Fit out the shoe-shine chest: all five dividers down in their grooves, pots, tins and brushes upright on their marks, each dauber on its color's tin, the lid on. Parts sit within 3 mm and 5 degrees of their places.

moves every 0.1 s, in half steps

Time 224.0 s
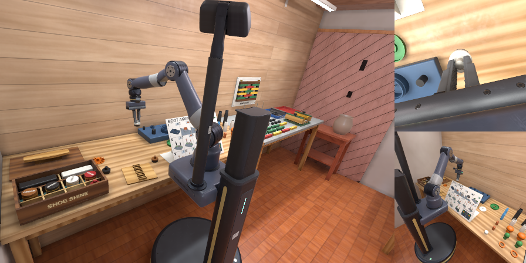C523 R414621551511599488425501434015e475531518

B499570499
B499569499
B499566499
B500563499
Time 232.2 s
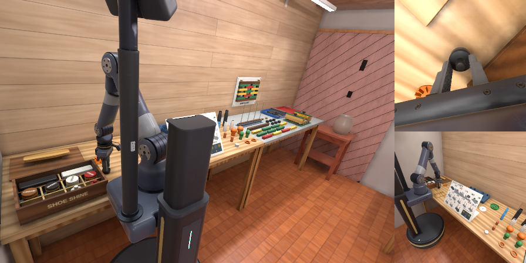C523 R395664481500600500508500400032e420527465

R500502498500500500478
hold
hold
hold
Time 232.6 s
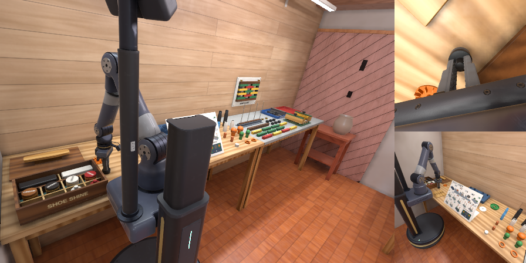C523 R395664481500600500508500400016e420527465

hold
hold
R502502500500500500495
hold
hold
R500502500
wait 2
R500478500
R500452500
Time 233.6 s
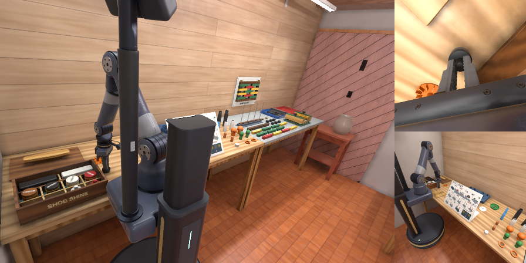C523 R395661481500600500508500400015e421526464

R500422500
R500408498
R495408482500498500500
R486422459500496500500
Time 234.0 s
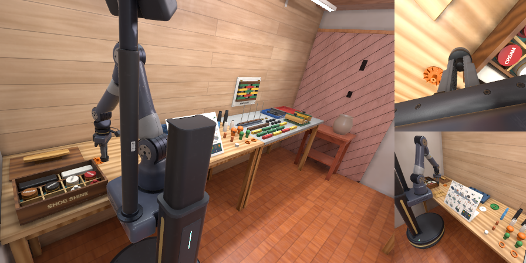C523 R394642478500600501509501400015e435516454

R474456430500496500500
R467486410500496500500
R464502400498494500500
R462506398498494500500
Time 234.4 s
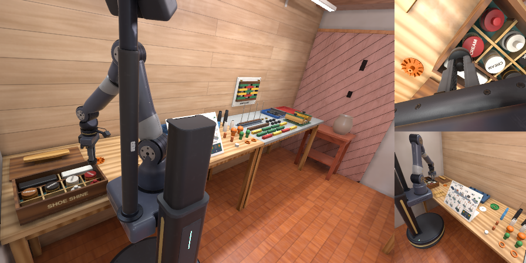C523 R388638461500600501512501401015e438514445

R462508400498494500500
R462508398498494502500
R464508396498494502500
R464508398
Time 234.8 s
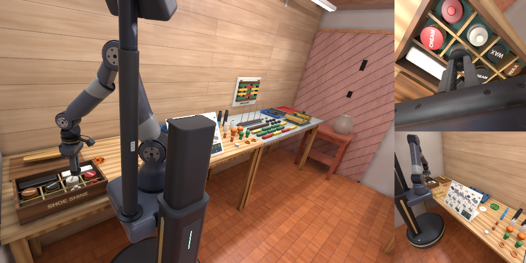C523 R379639437499600501517501401015e433515437

R462510398498496500500
R464510402498494500500
R471508418
R479506445498496500500
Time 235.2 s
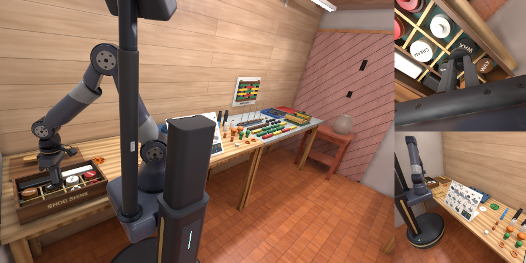C523 R372640419500600501519501402015e427518429

R488504471
hold
hold
hold
hold
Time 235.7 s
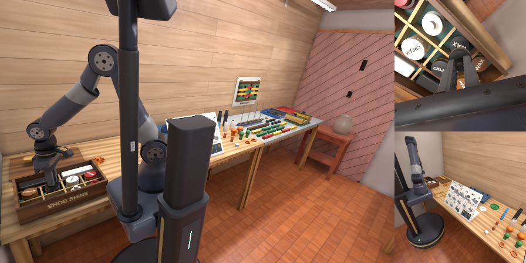C523 R370640416500600500521500402015e425519427

R502524502
R502546502
R500558502
R500558500
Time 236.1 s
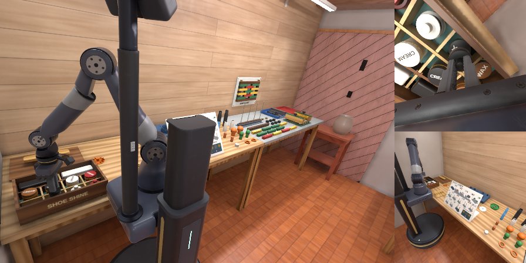C523 R370650416500600500521500402015e420522426

R502548500
R502534500
R502520502500500502500
hold
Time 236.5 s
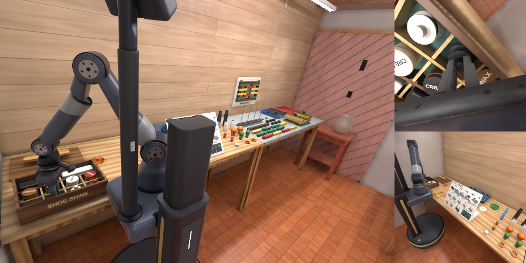C523 R371656416500600500521500402015e414526425

R500504500
R500502500
hold
hold
R502502500500500500510
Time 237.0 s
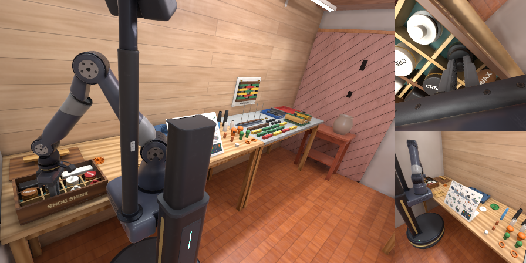C523 R371656416499600500521500402015e414526425

hold
hold
hold
R500490500
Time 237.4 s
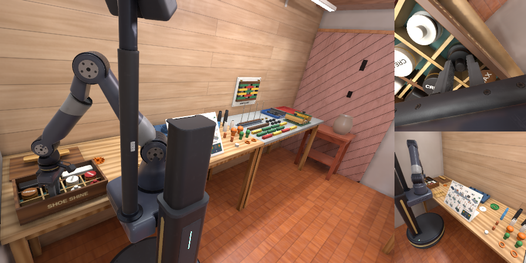C523 R371656416499600500521500402025e414526425

R500472500
R505452512500502498507
R512436533502504496500
R523442559502504496500
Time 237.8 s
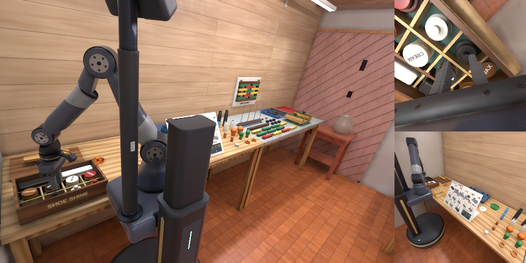C523 R372644421501600501519501402032e421521428

R533468584500506494500
R538488600500508492500
R538498602502508492500
R540502604502506492500
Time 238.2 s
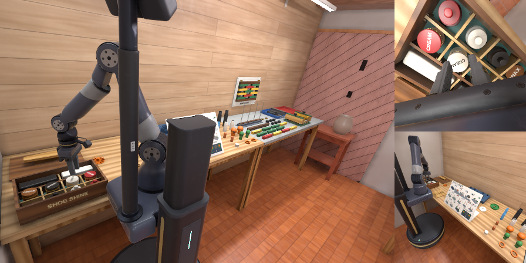C523 R381641442506600501514500401032e428517437

R540504604502506492500
R542502603502506492500
R546502603502506492500
R550502601502508492500
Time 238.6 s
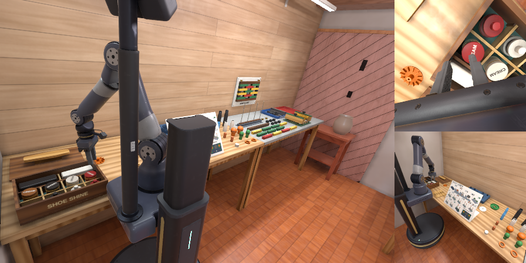C523 R389641461511599501510500400032e431516446

R556502599503508490500
R563502596503508490500
R565504592502506492500
R571504588500506492500
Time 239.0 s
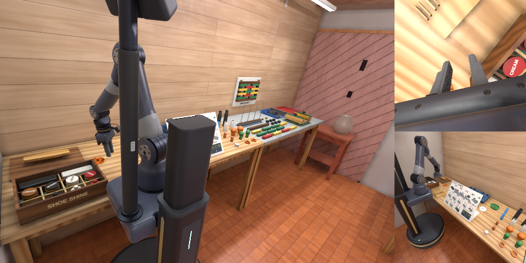C523 R404641483518598500503500400032e435516455

R575502583500506492500
R582502579502506492500
R586502573503506490500
R586502569503508490500
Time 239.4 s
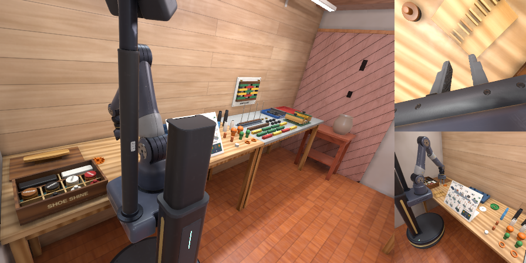C523 R420641498523597499499500400032e440516462

R588502567500508492500
R594504566500506492500
R594504564501506490500
R589514561501506490500
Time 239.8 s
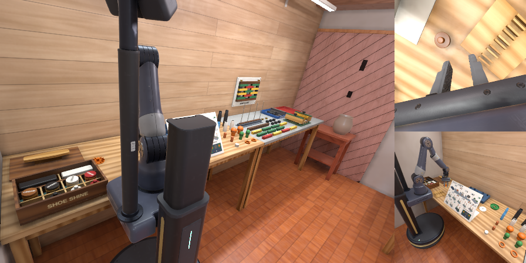C523 R442641513529596497492500400032e447517470

R583534557500506492500
R565548546502506492500
R537552526502504494500
R513540511500502496500
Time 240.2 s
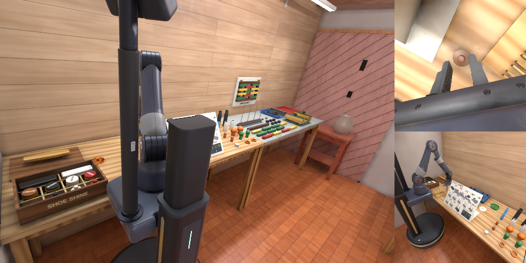C523 R453650520533594496489500401032e449523481

R506522502
hold
R500502500
hold
R498516500
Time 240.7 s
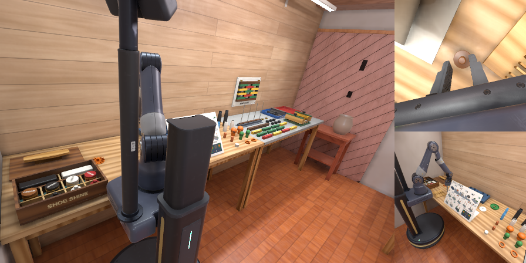C523 R454652521534594496488500401032e448524484

R498542500
R498554502
R498550502
R500534500
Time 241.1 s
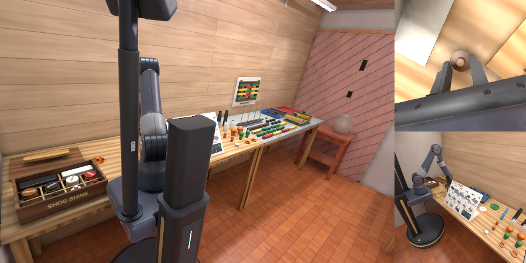C523 R453662521534594496489500401032e445530491

R500520498
hold
R500504500
hold
R500502500500500500478
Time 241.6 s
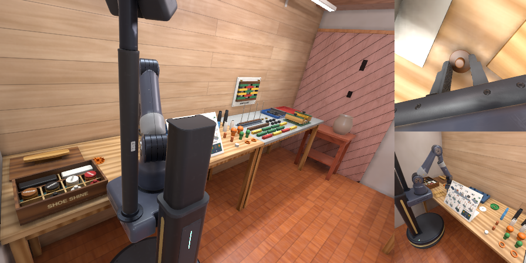C523 R453664521534594496489500401032e444531492

hold
hold
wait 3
R502502500500500500495
hold
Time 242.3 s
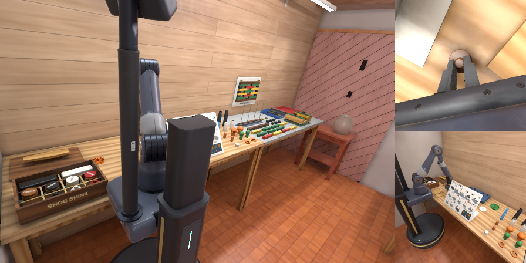C523 R453664521534594496489500401015e444531492

hold
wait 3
R500478498
R500452498
R498424500502502500500
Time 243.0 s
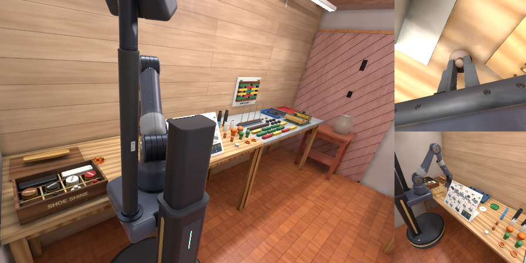C523 R453656521534594496488500401015e446528488

R494410496500504500500
R477410481500510500500
R454424465500516500500
R431452448498520500500
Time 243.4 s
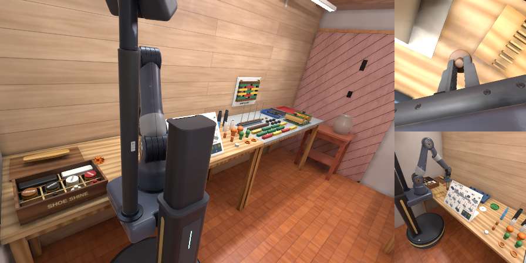C523 R446638516533594494480501402015e449518473

R419480439498520500500
R416494437500520500500
R412500433500520500500
R412504433498520502500
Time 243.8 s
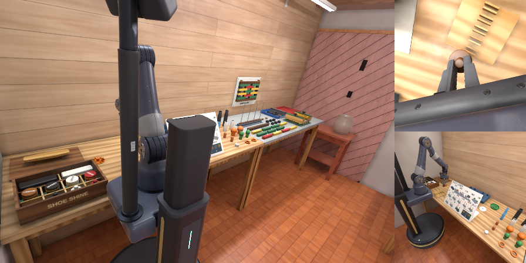C523 R430636504533594490467501405015e443517466

R412506433498520502500
R416506431500520502500
R416506425500520500500
R420504423498520500500
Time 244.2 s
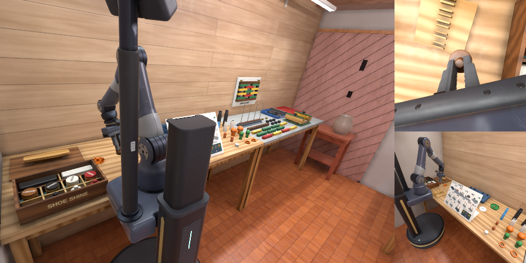C523 R411636489531594486454501411015e435518462

R422504421498520502500
R427506416500520502500
R431506414500520502500
R435508412498520502500
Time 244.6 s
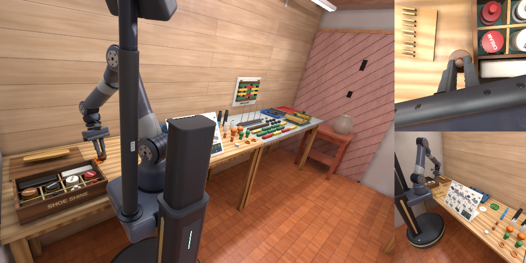C523 R393637469527594481440501420015e429519456

R437508410498520500500
R441508408500520500500
R445508407500520502500
R446506403498520502500
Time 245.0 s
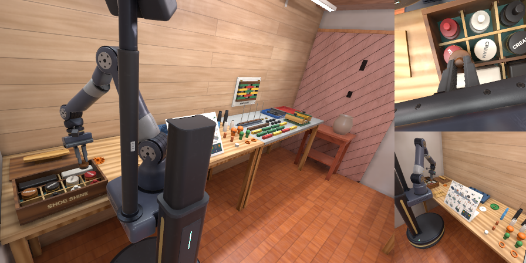C523 R381637449524594477430501429015e423521449

R448506401498520502500
R450508401500520500500
R450508401500520500500
R450508401498520502500
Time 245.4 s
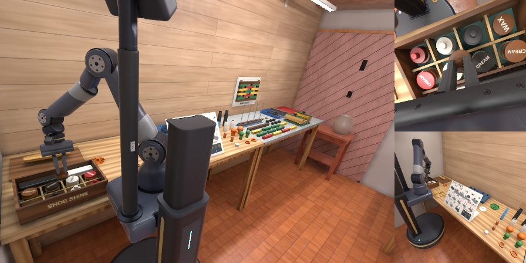C523 R370638428521594474420501440015e417523440

R450508403498520502500
R449508405500520502500
R453508407500520500500
R462506424500516500500
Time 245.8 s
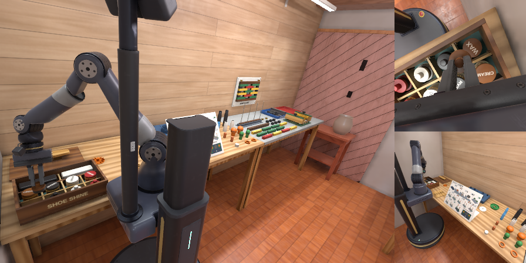C523 R359639408516594472413501451015e412527432

R473506446498512502500
R486504473
hold
R500502500500500500500
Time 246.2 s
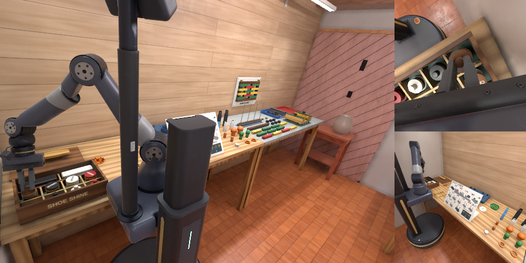C523 R356640403514594470411499455015e410528428

hold
R502504502
R502522502
R500542502
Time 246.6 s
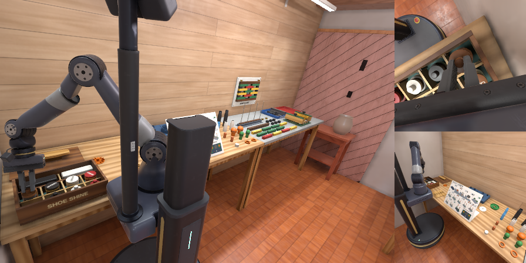C523 R356643403515594470411500455015e409529428

R500556502
R502556502
R502546502
R502532500
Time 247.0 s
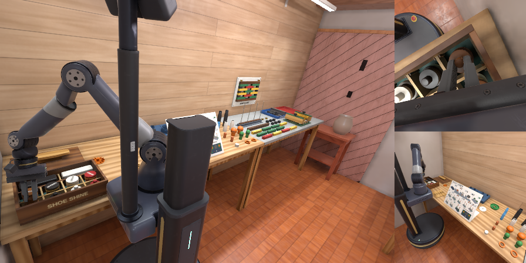C523 R356652404515594470411500455015e403534428

R502518500
R500510500
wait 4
R502502500
hold
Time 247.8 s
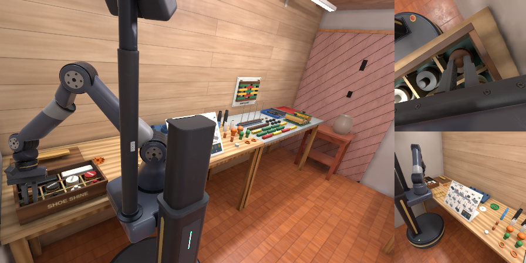C523 R356655403515594470411500455015e402536427

R502502500500500500510
hold
hold
hold
R500500502
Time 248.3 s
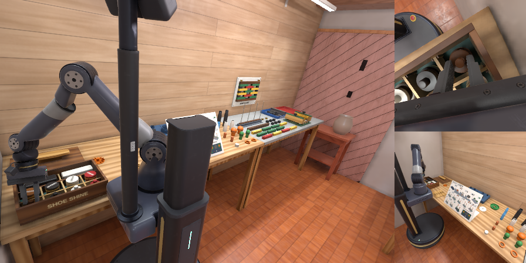C523 R356655403515594470411500455025e402536427

R500482502
R500462502500498500540
R499448510502490502540
R495444522504482502540
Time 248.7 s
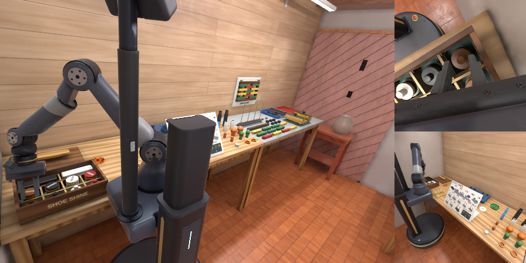C523 R356648404515595471412499452034e405532428

R488456539504474502538
R481476555504466502500
R476490563506464504500
R476496565506464504500
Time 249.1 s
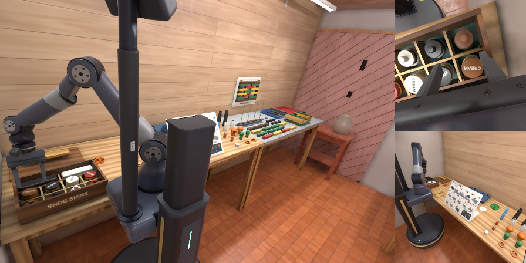C523 R352641415519596479426500433070e406531432

R476498565506464504500
R476500567506464504500
R476500567504464506500
R476500565504466506500
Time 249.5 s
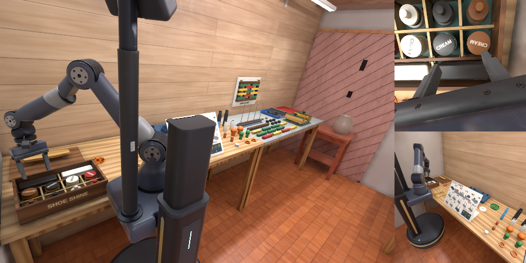C523 R347640429520597487446500416072e403534436

R474500567504464506500
R474500565504464506500
R474500563504466506500
R474500565504466508500
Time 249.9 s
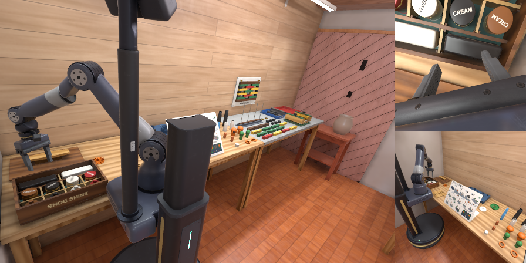C523 R341640443518598495470500405072e401536441

R474500565502464508500
R474500565502464506500
R474500565502464506500
R474500563500464508500
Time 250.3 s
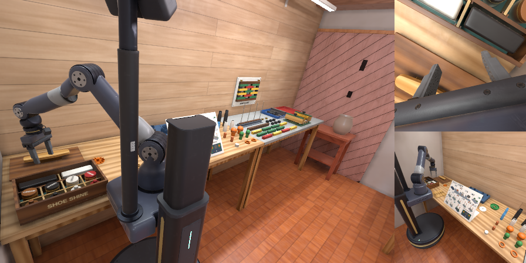C523 R336640456515599499493500400072e399539446

R472500564500464508500
R472500562500466508500
R474500561500466508500
R474500563500464506500
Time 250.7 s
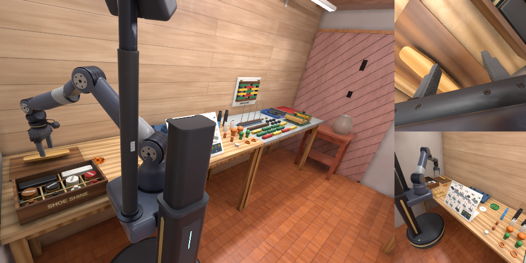C523 R330639471508600502523500403072e397542452

R474500563500464506500
R474498563498464508500
R474498563498464508500
R475500559498466506500
